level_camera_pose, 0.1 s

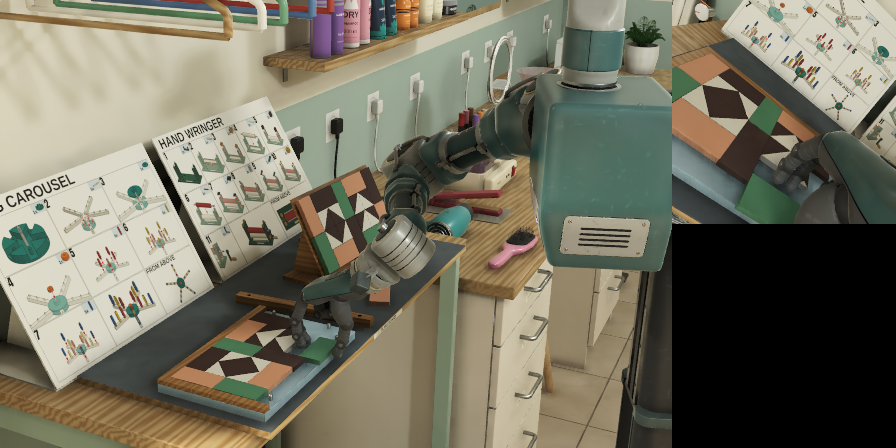R -20 685 1343, -12 99 6, -89 -13 44, 42, tips 14 15 125, 24 71 126, 6 72 126, -10 42 56, -22 41 51. Base. Camera 1609, 0 34 94, 100 -1 0
R495671586488599506411487544042t500500500i500500500m500500500r500500500l500500500 B500500500

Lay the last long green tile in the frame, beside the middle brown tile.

R495670587478597510413476543045t501502500i500504500m500503500r500499505l500498505
